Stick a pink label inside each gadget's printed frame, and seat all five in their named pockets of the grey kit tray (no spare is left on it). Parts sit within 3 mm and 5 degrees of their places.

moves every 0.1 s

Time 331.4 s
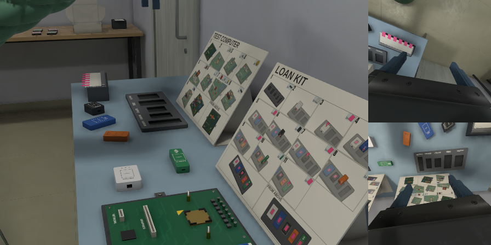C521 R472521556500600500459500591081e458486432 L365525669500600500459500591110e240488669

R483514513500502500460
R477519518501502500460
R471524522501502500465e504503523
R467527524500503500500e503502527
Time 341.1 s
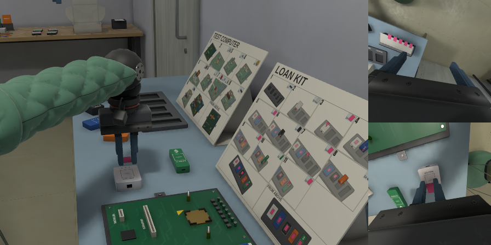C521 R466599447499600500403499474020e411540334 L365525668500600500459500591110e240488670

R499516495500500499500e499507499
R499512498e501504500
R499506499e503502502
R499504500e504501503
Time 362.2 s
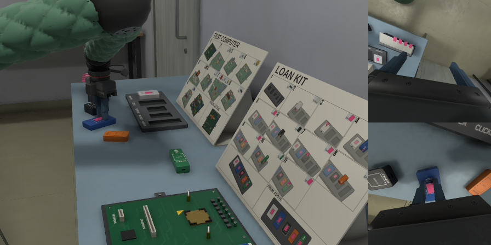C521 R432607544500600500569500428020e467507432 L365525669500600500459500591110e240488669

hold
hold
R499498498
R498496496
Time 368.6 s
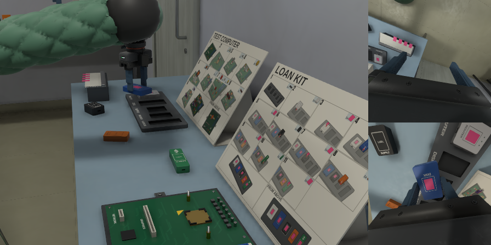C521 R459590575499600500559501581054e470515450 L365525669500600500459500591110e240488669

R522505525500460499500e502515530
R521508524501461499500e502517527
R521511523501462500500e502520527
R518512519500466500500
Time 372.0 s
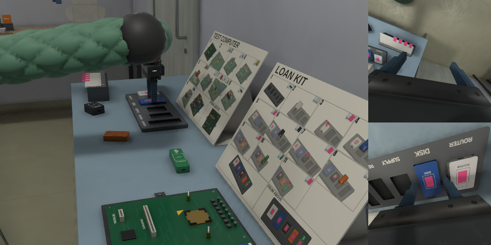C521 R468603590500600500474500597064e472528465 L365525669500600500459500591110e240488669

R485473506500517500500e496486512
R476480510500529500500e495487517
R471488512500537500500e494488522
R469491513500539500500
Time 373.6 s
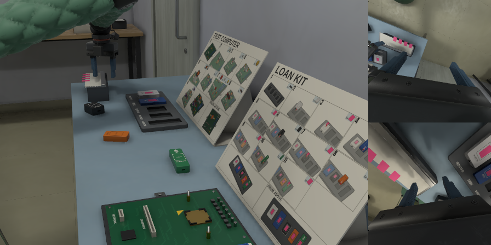C521 R419589612500600500595500470064e456500496 L365525669500600500459500591110e240487669

R469494512501540500500e482485526
R468494513500540501500e480485527
R469494513500538501500
R471494512500537500500
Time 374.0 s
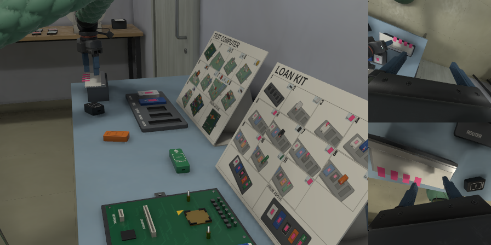C521 R406587619500600500563500422064e447491506 L365525669500600500459500591110e240487669

R475495510500533500500
R479495508501527500500
R485496505500519500500
R490497502500511500500
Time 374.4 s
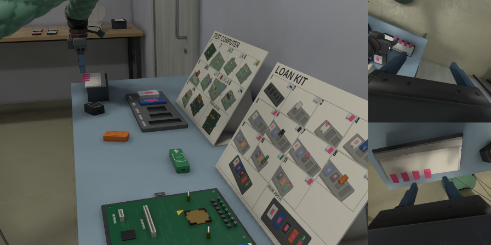C521 R397586623500600500526500404064e440485512 L365525669500600500459500591110e240487669

R495498500500505500500
hold
hold
R499506499501500500462
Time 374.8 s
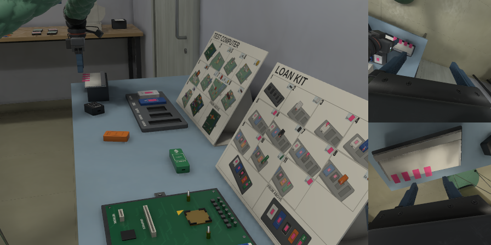C521 R396586623500600500522500402064e439484513 L365525669500600500459500591110e240487669

R499514500
R499518499
R499516499
R500514499
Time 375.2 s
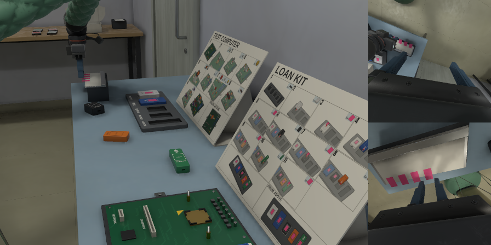C521 R396593623500600500522500402026e440487515 L365525669500600500459500591110e240487669

R500510499
R500506498
R499504498
hold
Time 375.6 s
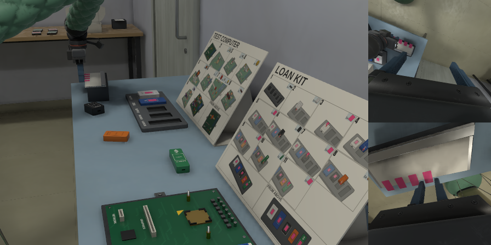C521 R396597623500600500522500402026e440489516 L365525669500600500459500591110e240487669

hold
hold
R500498499500500500491
hold
hold
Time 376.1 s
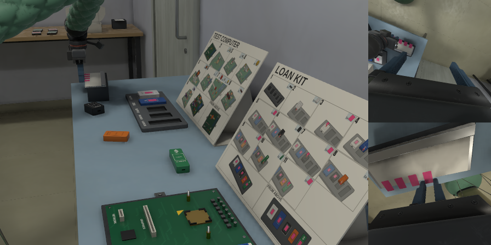C521 R396597623500600500522500402020e440489516 L365525669500600500459500591110e240487669

R499499499
R499498499
R499496499500500500495
R500491499
R500486498
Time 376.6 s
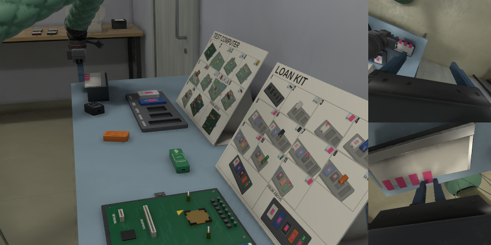C521 R396596623500600500522500402020e440489516 L365525669500600500459500591110e240487669

R501480495500497500500
R504475489500492500500
R510479480500482500500
R515491469500470500500
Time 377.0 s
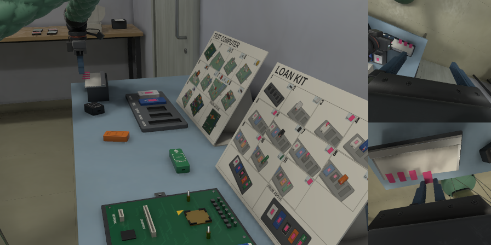C521 R398587619500600500535500406020e443486509 L365525669500600500459500591110e240487669

R518500463500462500500e525515470
R519503461500459500500
R518503462500460500500
R518503462500459499500
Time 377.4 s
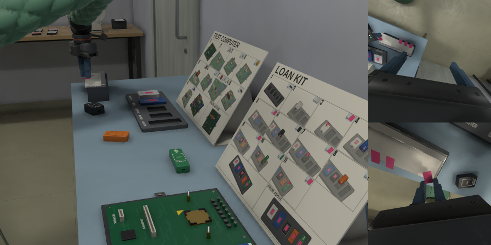C521 R406588603500600501581501441020e454492493 L365525669500600500459500591110e240487669

R518502462500459499500
R518503462499460500500
R518504462499460500500e517519465
R519504461499459500500e515518463
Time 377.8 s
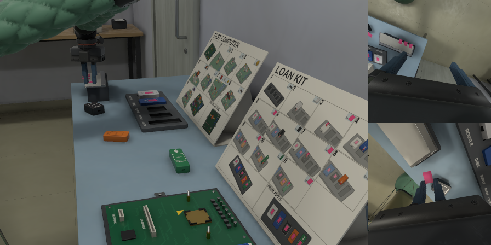C521 R414590588500600500600500496020e462499476 L365525669500600500459500591110e240488669

R518503462500459500500e514517461
R517502464500462500500
R515502469500467500500
R512502474499472500500
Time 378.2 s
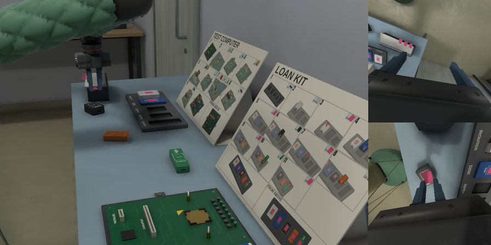C521 R421592573500600501586500550020e467505459 L365525669500600500459500591110e240488669

R508501482499480500500
R505500488500488500500
R502499493500494500500
hold
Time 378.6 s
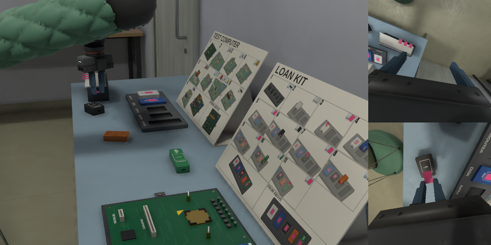C521 R424592567500600500574500567020e468508452 L365525669500600500459500591110e240488669

hold
hold
R496508501
R493516503e502508514
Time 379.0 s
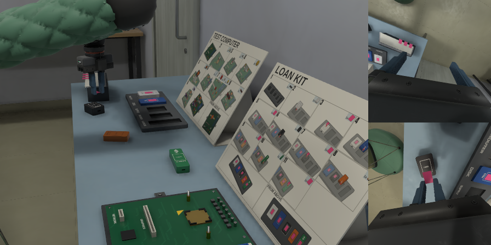C521 R424594568500600500574500567020e468509453 L365525669500600500459500591110e240488669

R493520504e502509515
R495518504
R496515501
R498510499501500499500
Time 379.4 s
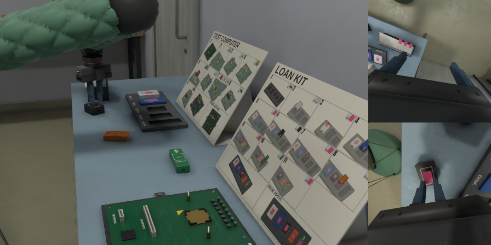C521 R421602569500600500574500567020e469512458 L365525669500600500459500591110e240488669

R499507498
R500504499
hold
hold
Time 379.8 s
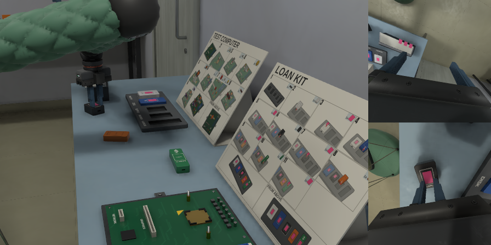C521 R421605569500600500574499567020e469513458 L365525669500600500459500591110e240488669

R499499499
hold
R499499499500500500510
R499499499500500500507
hold
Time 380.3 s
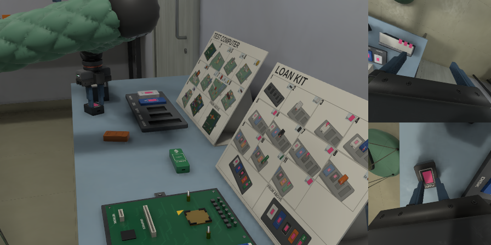C521 R421605569500600500574499567028e469513458 L365525669500600500459500591110e240488669

hold
hold
R498497500
R496495502
R494496505
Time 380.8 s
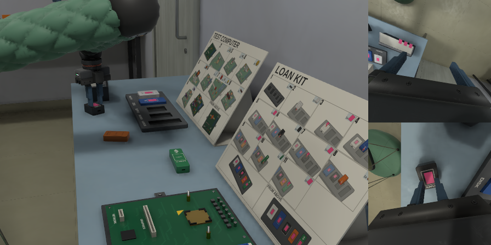C521 R420604570500600500574499567027e469513459 L365525669500600500459500591110e240488669

R493498507
R495499505
hold
hold
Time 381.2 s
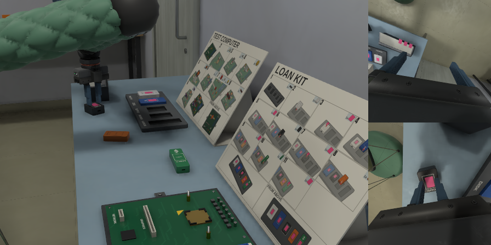C521 R419604572500600500574499567027e469513462 L365525669500600500459500591110e240488669

hold
R499498498500500500480
hold
hold
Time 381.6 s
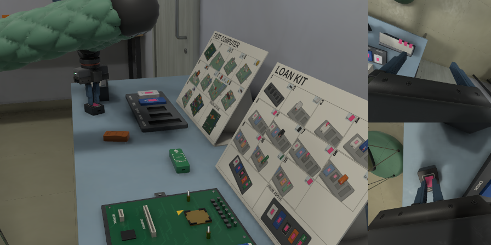C521 R419604572500600500574500567004e469513462 L365525669500600500459500591110e240488669

hold
R500499499
hold
R499501499
R499504499
R500505499
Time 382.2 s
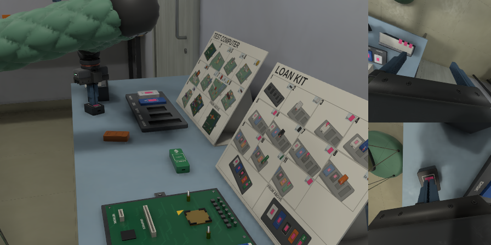C521 R419605572500600500574500567003e469513462 L365525669500600500459500591110e240488669

R500503499
R500501499
R500497499
R500495499
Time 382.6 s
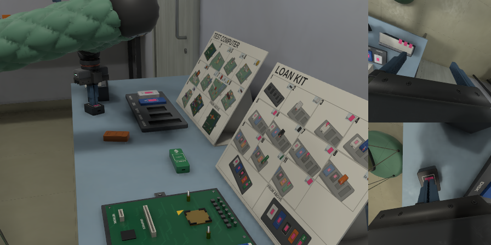C521 R419604572500600500574500567003e469513462 L365525669500600500459500591110e240488669

hold
hold
hold
hold
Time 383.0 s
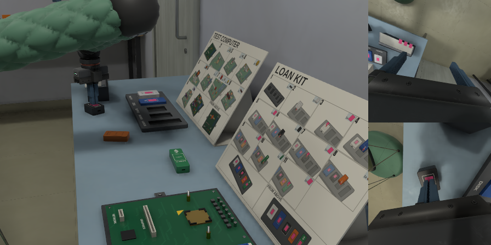C521 R419604572500600500574500567003e469513462 L365525669500600500459500591110e240488669

R500499499500500500540
R500499499500500500540
R499499499500500500540
R499498499500500500540
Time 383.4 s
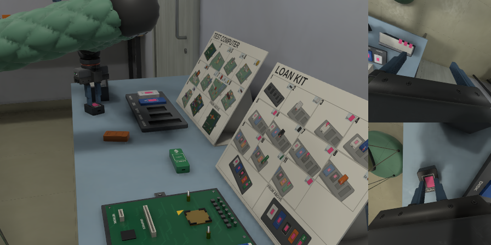C521 R419604572500600500574500567035e469513462 L365525669500600500459500591110e240488669

R499498499500500500538
hold
hold
hold
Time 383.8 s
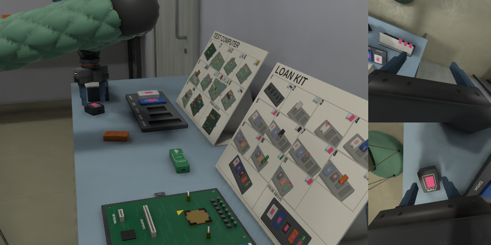C521 R419604572500600500574500567062e469513462 L365525669500600500459500591110e240488669

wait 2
R500502498
R500508498
R500511499e501507506
R499510499
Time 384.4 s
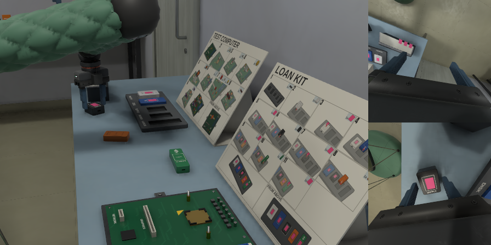C521 R419607572500600500574500567062e469514463 L365525669500600500459500591110e240488669

R499506499
hold
hold
hold
R500499499500500500480
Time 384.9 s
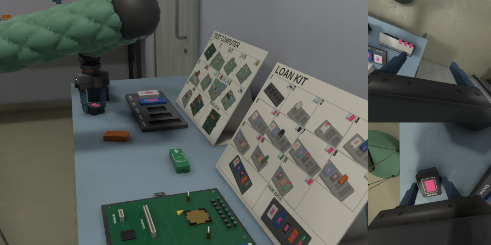C521 R419609572500600500574500567062e469515463 L365525669500600500459500591110e240488669

hold
hold
hold
R499494499
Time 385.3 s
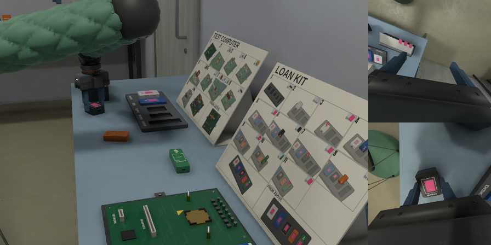C521 R419609572500600500574500567048e469515463 L365525669500600500459500591110e240488669

R499485499
R501476499501503500490
R505469499501508500500
R513468498500517500500e496483492
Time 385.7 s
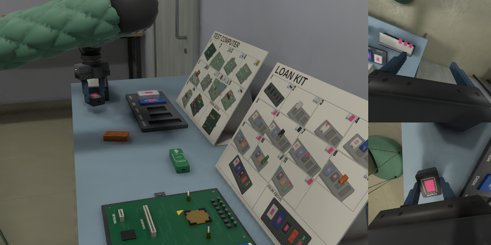C521 R420599572500600501579500561048e468511460 L365525669500600500459500591110e240488669

R523472498500529500500e496483490
R531479498500537500500e497487489
R534485498500540500500e498492490
R535490498500539500500e498493493
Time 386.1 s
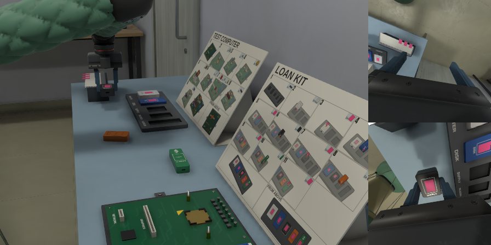C521 R433591572500600500599500512048e467504455 L365525669500600500459500591110e240488669

R537492498500540500500
R536495497500540500500
R536498497500539499500
R536501498501539499500e499498500
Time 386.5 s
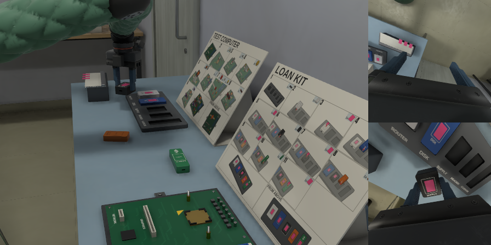C521 R449590571500600500589500455048e466502450 L365525669500600500459500591110e240488669

R536504498501540499500e499498502
R535507498500539500500e501502503
R532510498500537500500e502505505
R527511498500532500500e502506506
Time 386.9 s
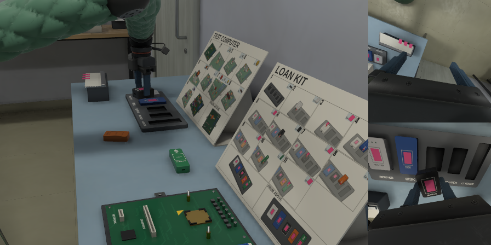C521 R464594571500600500551500414048e466501449 L365525669500600500459500591110e240488669

R521511498500526499500e501504507
R514507498500519499500
R508504499500512500500
R503501499500505500500
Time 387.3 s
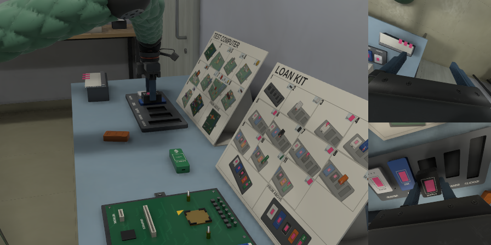C521 R469598571500600500528500404048e466502450 L365525669500600500459500591110e240488669

hold
hold
hold
R504503500501501500500
R509508501
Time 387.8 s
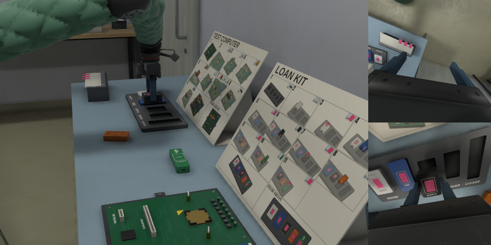C521 R470598571500600500527500404048e466502450 L365525669500600500459500591110e240488669

R510511501
R508510501
R503508500
R500506500
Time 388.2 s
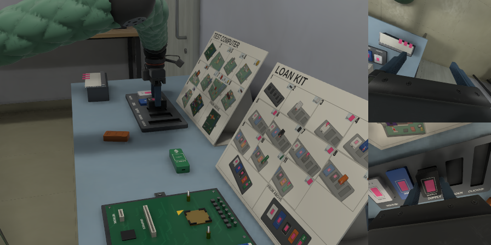C521 R474603572500600500527500404048e467506452 L365525669500600500459500591110e240488669

R499505499
R500506499
R500506499
R500506499
